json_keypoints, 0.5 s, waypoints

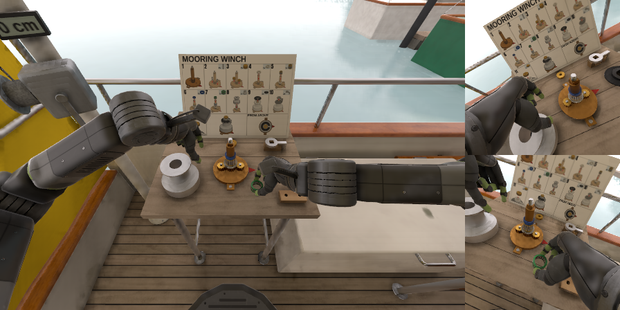R 418 -70 61, 0 39 -92, 100 0 0, 17, tips 15 24 124, 15 67 125, 7 44 70, -10 40 62, -21 40 56. L 497 96 114, 1 -24 -97, -100 0 0, 28, tips 15 -17 125, 15 -76 126, 6 -44 73, -10 -41 63, -22 -39 57. Base. Head 0 38. Camera 156 0 470, 68 0 -74, 0 -100 0
{"right": {"points": [418.2, -117.1, 171.6, 400.0, -70.4, 61.1, 436.6, -70.2, 61.2], "thumb": [15.0, 24.0, 124.2], "index": [14.8, 67.4, 125.5], "middle": [6.7, 44.0, 69.8], "ring": [-9.7, 40.0, 61.9], "little": [-20.9, 39.8, 55.9]}, "left": {"points": [496.8, 125.1, 230.8, 473.2, 96.2, 114.2, 521.6, 96.4, 114.4], "thumb": [14.7, -16.7, 124.6], "index": [15.2, -76.4, 126.0], "middle": [6.4, -43.7, 73.0], "ring": [-10.0, -40.6, 63.0], "little": [-21.7, -39.4, 56.9]}, "base": [0.0, 0.0, 0.000], "head": [0.002, 0.671]}

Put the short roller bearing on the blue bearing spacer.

{"right": {"points": [468.4, -76.0, 262.0, 457.3, -30.4, 151.1, 479.1, -30.0, 151.2], "thumb": [15.8, 40.1, 119.9], "index": [17.0, 51.4, 121.3], "middle": [6.7, 44.0, 63.9], "ring": [-9.6, 40.9, 57.4], "little": [-21.1, 40.9, 51.8]}, "left": {"points": [469.2, 177.9, 248.3, 444.8, 176.1, 128.3, 493.7, 176.4, 128.3], "thumb": [14.8, -16.7, 124.6], "index": [15.2, -76.5, 125.9], "middle": [6.5, -44.0, 73.3], "ring": [-10.0, -40.5, 66.2], "little": [-20.7, -39.0, 59.3]}, "base": [-0.1, -0.2, 0.001], "head": [0.005, 0.672]}
